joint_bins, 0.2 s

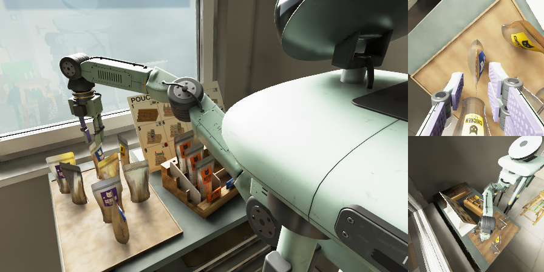R joints -2 118 -111 44 124 -97 -98, 830 261 168, 0 0 -100, -64 -77 0, 31. Torso joints 601. Base. Camera -16 352 585, 74 -48 -48, -54 -84 0

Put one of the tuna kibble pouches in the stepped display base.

135 119 140 141 115 134 137 66 129 128 128 128
